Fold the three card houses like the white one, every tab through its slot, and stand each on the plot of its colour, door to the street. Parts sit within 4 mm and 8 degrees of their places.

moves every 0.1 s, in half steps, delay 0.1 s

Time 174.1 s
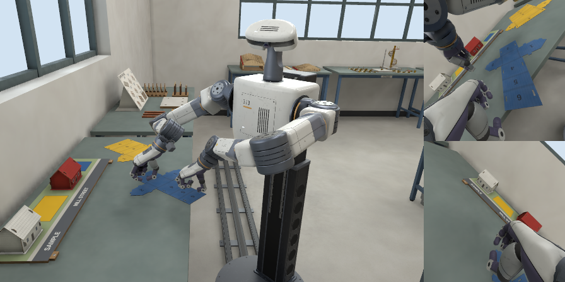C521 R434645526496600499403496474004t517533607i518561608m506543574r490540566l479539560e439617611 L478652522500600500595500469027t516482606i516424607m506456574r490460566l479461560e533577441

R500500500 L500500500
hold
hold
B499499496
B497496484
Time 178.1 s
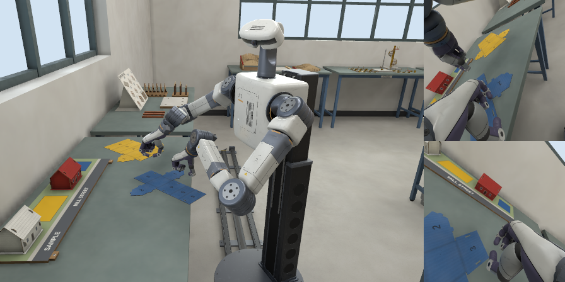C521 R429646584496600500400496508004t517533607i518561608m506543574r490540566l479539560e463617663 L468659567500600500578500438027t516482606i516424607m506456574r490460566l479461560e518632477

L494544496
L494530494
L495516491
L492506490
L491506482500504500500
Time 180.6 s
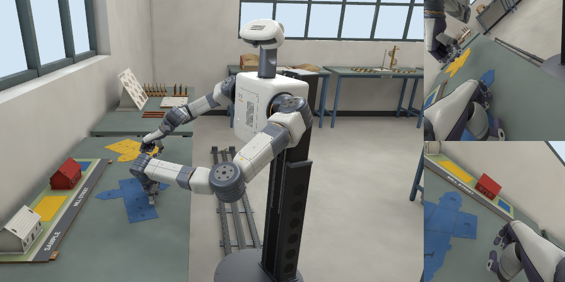C521 R430645584496600500400496508004t517533607i518561608m506543574r490540566l479539560e463617663 L441668531500600500496500400028t515483607i516423608m506456574r490460566l479461560e507613469

L501496496
L509478497
L515458499t501499500i500501501
L511460500i500501500
Li500501499
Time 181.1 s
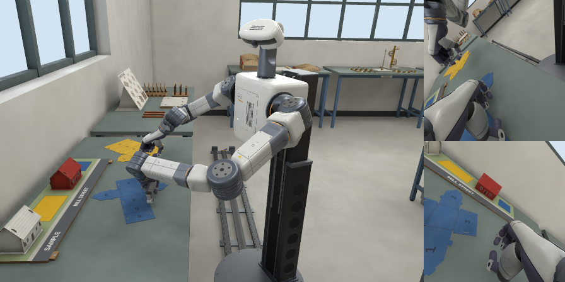C521 R429646584496600500400496508004t517533607i518561608m506543574r490540566l479539560e463617663 L441665529500600500492500400029t516484607i516423608m506456574r490460566l479461560e507611468

L500496500i500500499
hold
L500500500
R500502500 L498498501t499505505i499493508
R500510500 L487490507t499509512i499487516
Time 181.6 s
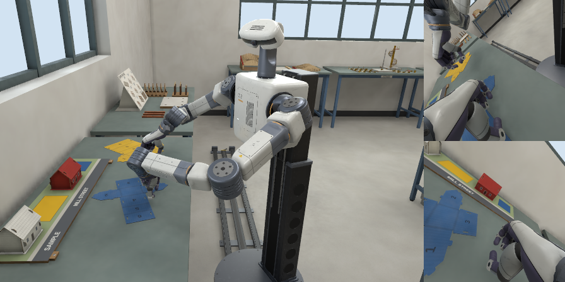C521 R429646584496600500400496508004t517533607i518561608m506543574r490540566l479539560e463617663 L442661530500600500492500400028t516483607i516424608m506456574r490460566l479461560e507610467

R500518500 L472480512t500512515
R500526500 L459470517t499508511
R498532501 L450464520
R500534500 L446462521
R501532502 L452464519t500501500
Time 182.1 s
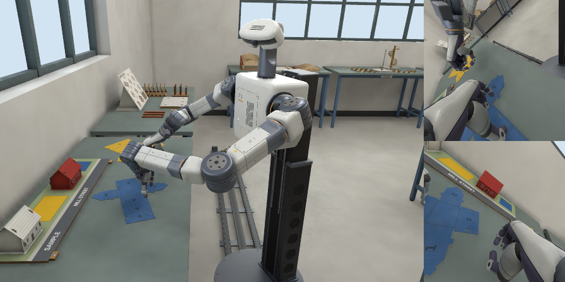C521 R429650584496600500400496508004t517533607i518561608m506543574r490540566l479539560e465619664 L434656533500600501492501400047t515495623i515410624m506456574r490460566l479461560e501606473

R500524500 L463472515t500501500
R500516500500502500500 L478482510
L489492504
hold
hold
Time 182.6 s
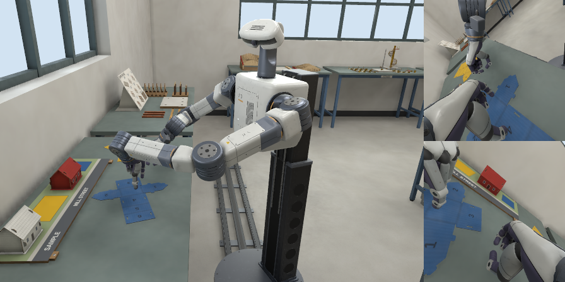C521 R429656584496600500400496508004t517533607i518561608m506543574r490540566l479539560e466621664 L426649536500600500492500400047t515496623i515410624m506456574r490460566l479461560e494602480

R480494505500486500500t500497500i499502500 L502494493
R457488509501474497500t499486500i498514499 L504486482500496500500
R432480518501468497500t497482507i497524510 L506476470
R419476518499468496500t498479514i497524516 L508470463500494500500e513482464
R412472521499468498500t499483515 L509468461
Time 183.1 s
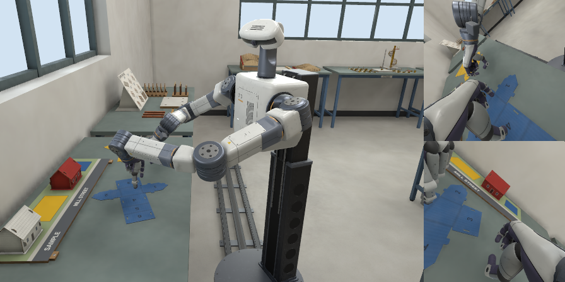C521 R422654586497600501400497494022t517522608i516574610m506543574r490540566l479539560e466615669 L426647533500600500494500400047t515496623i515410624m506456574r490460566l479461560e496601477

R414474520499466498500i500505506 L509468461500496500500
R431480516499466498500t500496503 L506476470499496498500
R455486510499470498500t500498500 L504484482499494498500
R477492506500482500500 L503492490
R492496503500492500500t500499500 L501496496
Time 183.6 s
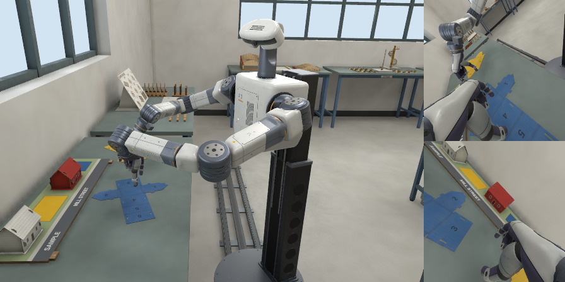C521 R403648590500600500406500466046t515505623i515589624m506543574r490540566l479539560e464606673 L428640524500600500498500400047t515496623i515410624m506456574r490460566l479461560e499597470

R500500500
hold
hold
B502504500
B506515499
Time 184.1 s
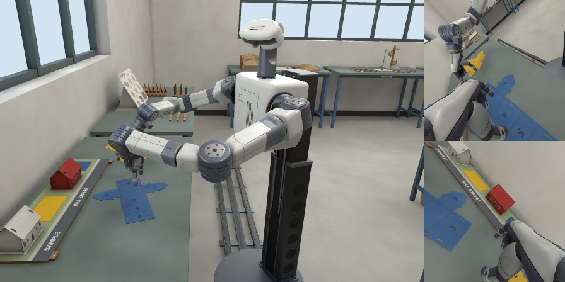C521 R402648590500600500407500462047t515504623i515589624m506543574r490540566l479539560e464606673 L428639524500600500499500400047t515496623i515410624m506456574r490460566l479461560e499597470

B511528497
B514535496
B512532497
B507519498
hold
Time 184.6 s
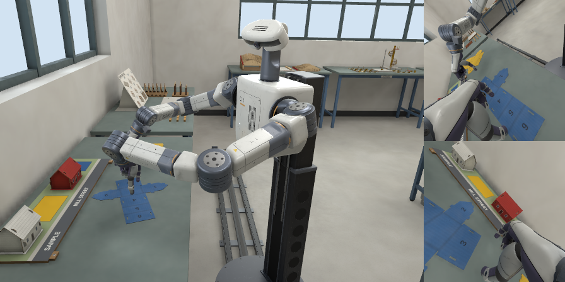C521 R403648575500600501407500463047t515504623i515589624m506543574r490540566l479539560e465606660 L428640508500600501498501400047t515496623i515411624m506456574r490460566l479461560e498597456

hold
hold
hold
hold
hold
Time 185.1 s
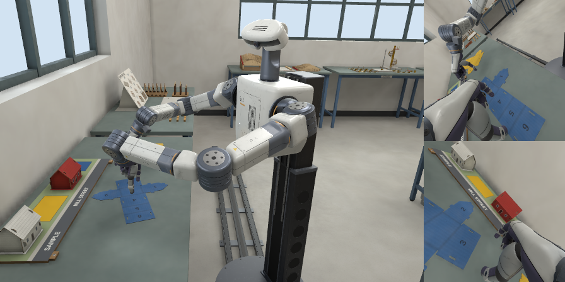C521 R403648577500600500407500463047t515504623i515589624m506543574r490540566l479539560e466606659 L428639510500600500498500400047t515496623i515411624m506456574r490460566l479461560e498597455

hold
hold
hold
hold
R501512497
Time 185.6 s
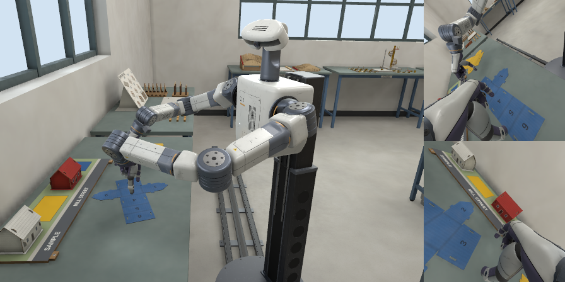C521 R403648576500600500407500463047t515504623i515589624m506543574r490540566l479539560e465606659 L428639510500600500498500400047t515496623i515411624m506456574r490460566l479461560e498597455

R501526497
R501542496
R499550496
R500554494
R502552493
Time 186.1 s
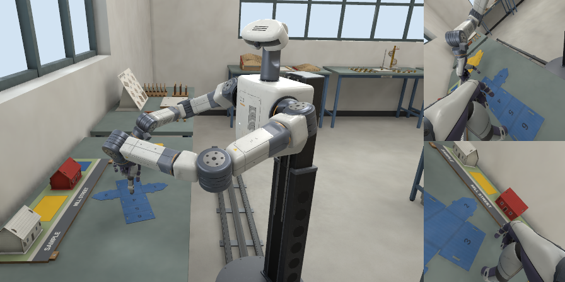C521 R403655576500600500407500463047t515504623i515589624m506543574r490540566l479539560e466609658 L428639510500600500498500400047t515496623i515411624m506456574r490460566l479461560e498597455

R502538493
R504524492
R505510490
R508504487
R516504486500504500500t498500500
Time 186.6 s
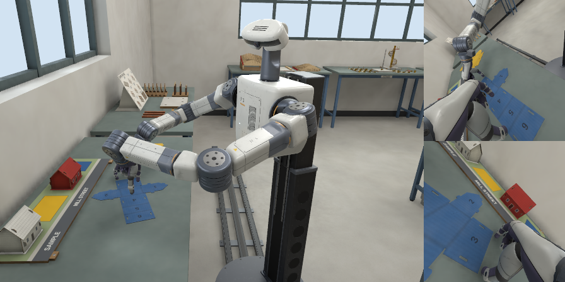C521 R404664573500600500407500463047t515504623i515589624m506543574r490540566l479539560e467613656 L428639510500600500498500400047t515496623i515411624m506456574r490460566l479461560e498597455

R527504482500510500500
R543504476500516500500
R552504473500522500500
R555504470500524500500
R556506465500524500500t502499501
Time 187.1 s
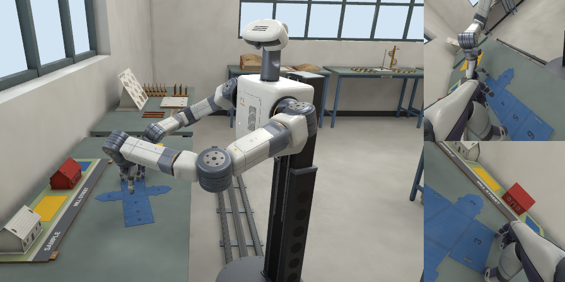C521 R413663568499600500403499475046t512505623i515589624m506543574r490540566l479539560e467617653 L428639510500600500498500400047t515496623i515411624m506456574r490460566l479461560e498597455

R552506462502524499500e496534459
R552506460501524497500t503499500e494534453
R548506462500522500500t504498500
R543504466500520500500
R532504472500516500500t503499500
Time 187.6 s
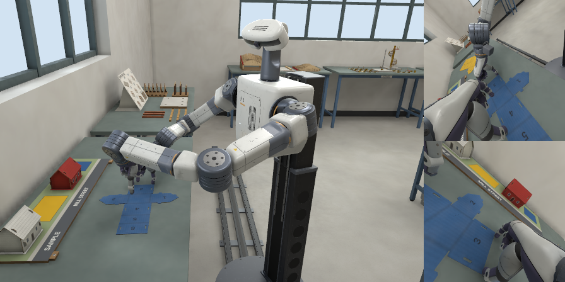C521 R425664559500600500400500495047t513504623i515590624m506543574r490540566l479539560e467625643 L428639510500600500498500400047t515496623i515411624m506456574r490460566l479461560e498597455

R524504479500512500500
R513498493t501500500
R506490506t499500500
R501470515t500500499
R501456515t500501500
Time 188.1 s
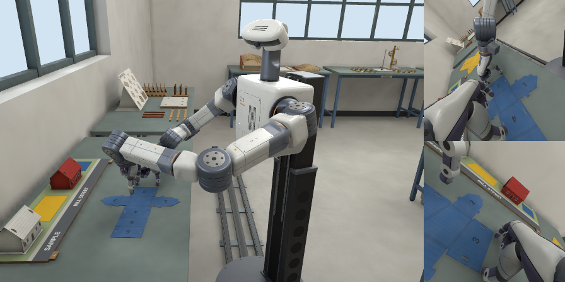C521 R429662556500600500400500502047t515504623i515589624m506543574r490540566l479539560e467629637 L428639510500600500498500400047t515496623i515411624m506456574r490460566l479461560e498597455

R501468508t501500500
R501486502
R500498500502500499500
hold
hold
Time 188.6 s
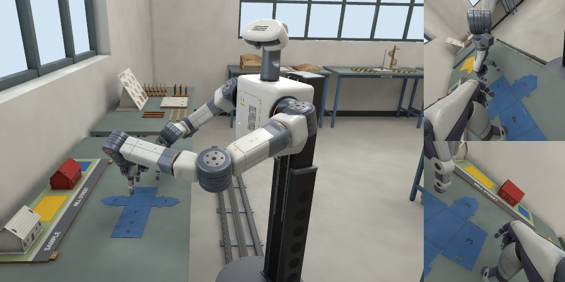C521 R429657558500600500400500502047t515504623i515589624m506543574r490540566l479539560e466627638 L428639510500600500498500400047t515496623i515411624m506456574r490460566l479461560e498597455

Rt500505495i500492488 L500506500
R498500501499500503500t501511487i501488483 L500516500
R498498501t500511484i501490485 L500526500
R499498503501500504500t501510488i502491493 L500530500
Rt500510495i501490499 L501532502
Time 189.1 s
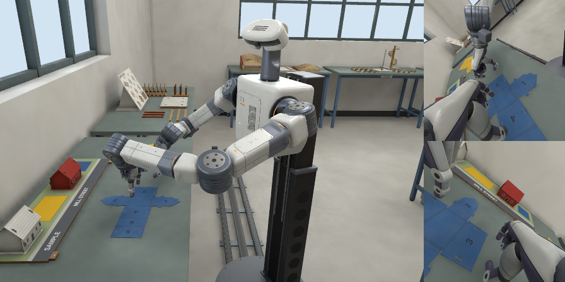C521 R429656558499600500400499502029t516515610i516576608m506543574r490540566l479539560e466627638 L428643510500600500498500400047t515496623i515411624m506456574r490460566l479461560e498598455

R501498502501500502500t501510498i501488500 L501532502
R501498502499500503500t501510499i501490500 L500526500
Ri501495500 L500518500
R501500502501500502500t501505500i501496500
Rt500500501i500499500
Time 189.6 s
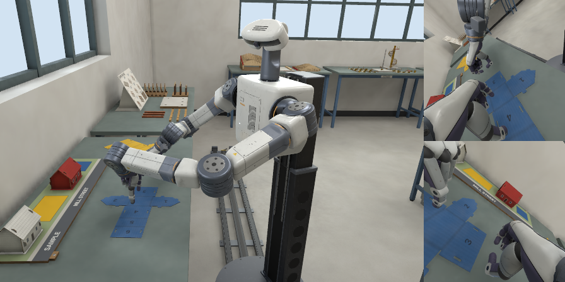C521 R429656558496600500400496502009t517529606i518563608m506543574r490540566l479539560e466627639 L428649510500600500498500400047t515496623i515411624m506456574r490460566l479461560e499602456

Rt499497500i500495499m500500499r500500498l500500499
Rt500502500i500499500m500501500r500500499l500500499
Rt500501499m500501500
R499502498t501504500m500500501r500500501l500500501 L500506500
R497508499t500503499i500497499m500499500r499500500l501500500 L500516500
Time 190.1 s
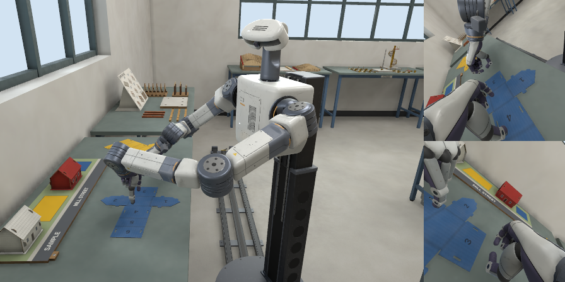C521 R429656558496600501400496502007t517530606i518561608m506544574r490540565l479539559e466627639 L428649510500600500498500400047t515496623i515411624m506456574r490460566l479461560e499602456

R498516501t501507497i501492496m500500497r500500497l500500498 L500530500500498500500
R500524500t500501500i500501500m499500500r500500501l501500500 L499542498
R500526500m500500501r500500501l500500501 L499548498
R499526498r500500502 L498550501
R498524501e502500506 L500542500
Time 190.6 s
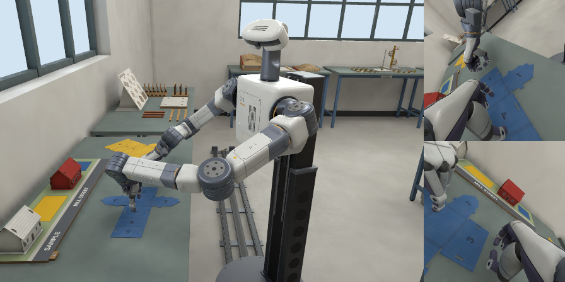C521 R429660558496600501400496502002t518534606i519559607m506543574r490540566l479539559e467628639 L428657510500600500499500400047t515496623i515411624m506456574r490460566l479461560e500606458

R499524498498498501500 L500530500
R498520501 L499522498
R500516500 L500520500t498500500
R498510501 L502524499
Lt497499500
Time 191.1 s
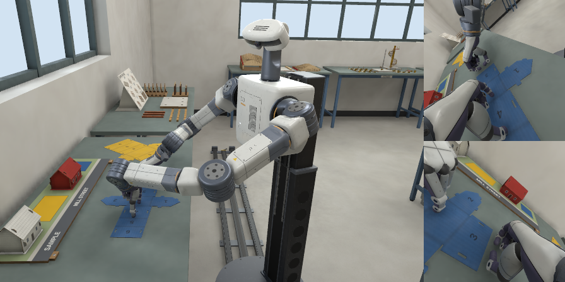C521 R429666558496600500400496501004t518533606i518561608m506543574r490540566l479539560e468629640 L428663510500600500499500400048t515497623i515411624m506456574r490460566l479461560e500608460

Li500500501
Lt497498500
R497502499
hold
Lt497498500
R493504498 Lt496497499i501499500
hold
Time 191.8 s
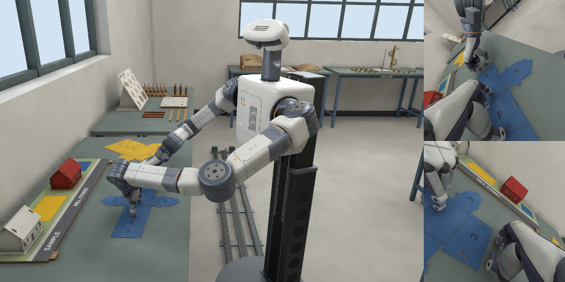C521 R429666558496600500400496501004t518533606i518561608m506543574r490540566l479539560e469629640 L428663510500600500499500400048t515497623i515411624m506456574r490460566l479461560e500608460

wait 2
L500524500i501500501
hold
R496504499
R495510493
R495514487
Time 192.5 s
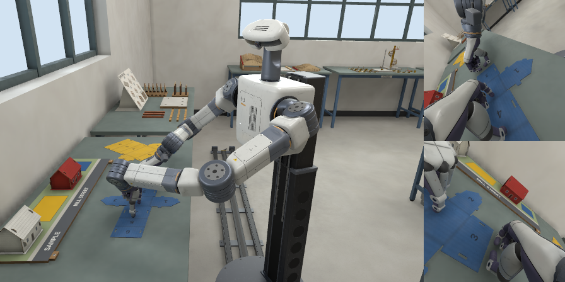C521 R428666558496600500400496501004t518533606i518561608m506543574r490540566l479539560e468629640 L428663510500600501499501400047t514496623i515410624m506456574r490460566l479461560e500608460

R497512484 Lt497498500
R496506489
R497504491 Li501500500
R497502491 Lt497498500
R497496491 Li501500500
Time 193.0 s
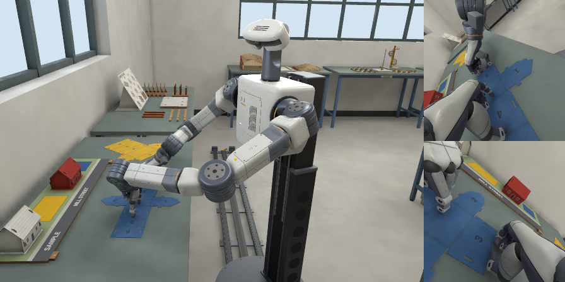C521 R428668556496600500400496501004t516533606i518561608m506543574r490540566l479539560e468631637 L428663510500600500499500400048t514496623i515411624m506456574r490460566l479461560e500608460

R497490491 Lt497497500
R498478488t502500501
R497470484
R496464478
R496462472
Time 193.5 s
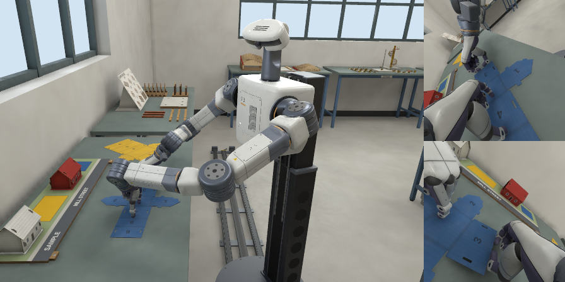C521 R428663555496600500400496502004t516533606i518561608m506543574r490540566l479539560e467630636 L428663510500600500499500400048t514496623i515411624m506456574r490460566l479461560e500608460

R498462465t503499500 Li501499501
R498466458 Lt498496501
R498472452t504499501i500500501
R497480450e477496447
R496488448 Lt498496500i501498500
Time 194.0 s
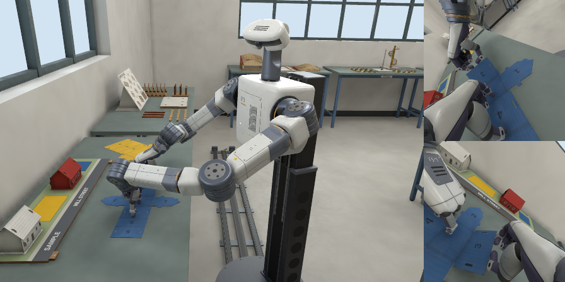C521 R428652547495600499400495502004t517533605i518561607m506543574r490540566l479539560e463630628 L428663510499600500499500400047t514496624i515412624m506456574r490460566l479461560e500608460

R496496448 Li501497500
R498504452t504499502
R497508455i499500502
R497512461i499500500
R494512466t500498503i500500499 Li501498500
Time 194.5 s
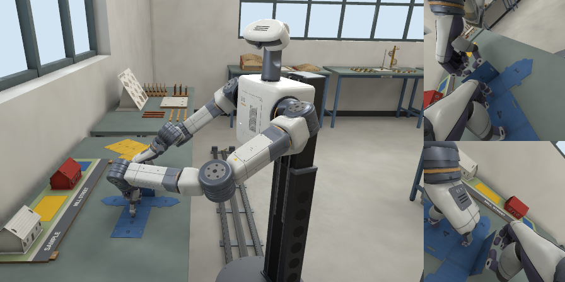C521 R428649535496600499400496501003t521534605i518561609m506543574r490540566l479539560e459629615 L428663510499600500499500400047t514496624i515411624m506456574r490460566l479461560e500608460

R495502479502500499500
R499488490502496499500t498497503
R511480496500484500500t498498502 L502520499e501500497
R527478497500470500500t498499500 L502512499
R538488495500462500500t498501498 L502502499i501498500
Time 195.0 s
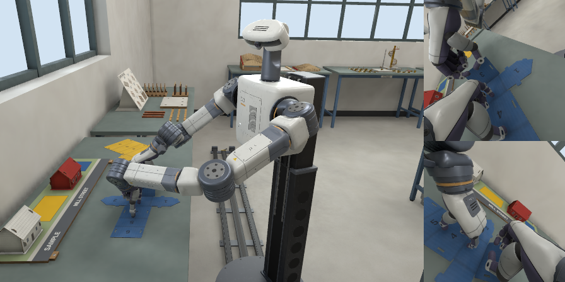C521 R430646531496600500400496494006t519531609i518561608m506543574r490540566l479539560e458629611 L428663510500600500499500400047t514495624i515411624m506456574r490460566l479461560e500608459

R547498494500460500500e501492532 L501494497
R551506495500460500500 L500492487
R551506495500460500500 L498494475t501500500i499501500
R551506495499460498500 L499498468t502502500
R551506495499460498500 L499500468
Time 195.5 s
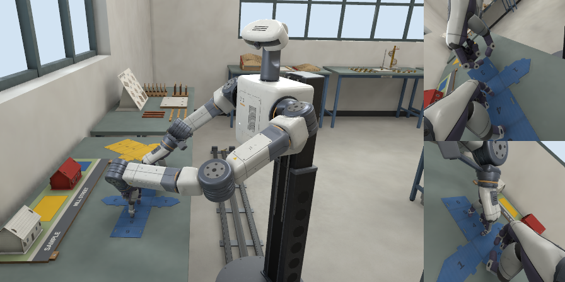C521 R442646530496600499409495459005t517533606i518561608m506543574r490540566l479539560e458628618 L428662507500600500499500400045t513493624i515409624m506456574r490460566l479461560e500607458

R551508495500460500500 L499500468t502502500i500501500
R551508495500460500500 L500502470
R551508495500460500500 L500508481
R549510493499460498500 L500518494
R547518494499460498500 L500522500
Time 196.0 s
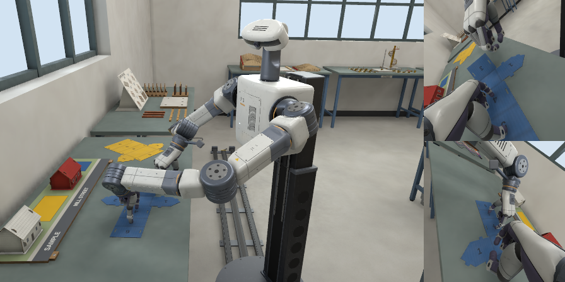C521 R455648528496600497429496430005t517533606i518561608m506543574r490540566l479539560e459627625 L428663500500600500499500400047t515495624i515410624m506456574r490460566l479461560e501606456

R542526493499462498500 L500524500t498500500
R533536492500462500500e504494522
R526544491500460500500 L501524497
R520546491500460500500
R516548492499460498500 Lt497498499
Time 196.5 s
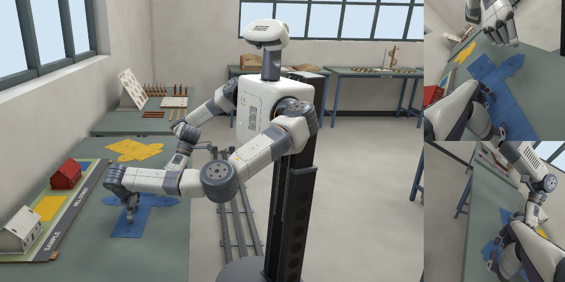C521 R465656527497600497458496409005t517533606i518561608m506543574r490540566l479539560e461626630 L428663500500600500499500400048t515497623i515411624m506456574r490460566l479461560e501607457

R514546491499462498500
R510540492499462498500
R510532492499460498500 Lt498498500
R505524496500462500500
R501512497500476500500 Li500501501
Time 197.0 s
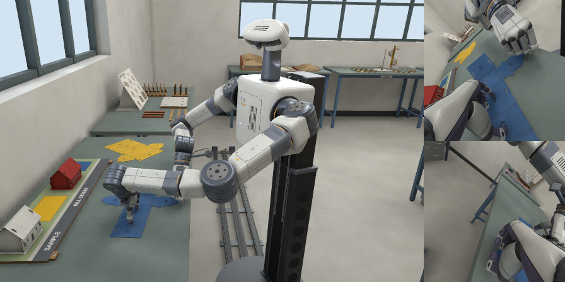C521 R470665525499600496492496400005t517533606i518561608m506543574r490540566l479539560e460624633 L428663500500600500499500400048t515496623i515410624m506456574r490460566l479461560e501607456

R497506499
hold
hold
hold
R487508498
R478516497500502500500 Lt498498500
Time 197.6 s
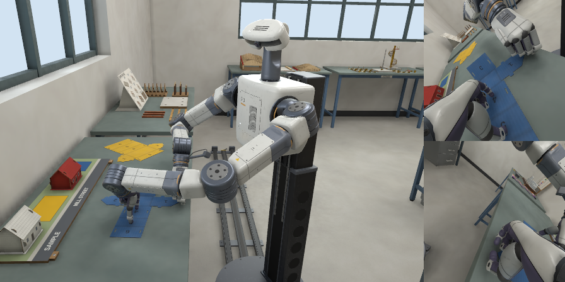C521 R470667525499600496499496400005t517533606i518561608m506543574r490540566l479539560e459623633 L428663500500600500499500400048t515496623i515410624m506456574r490460566l479461560e501607456

R476514498 Li501501500
R478506499
R479506501
R483506500
R485506499 Li501502501
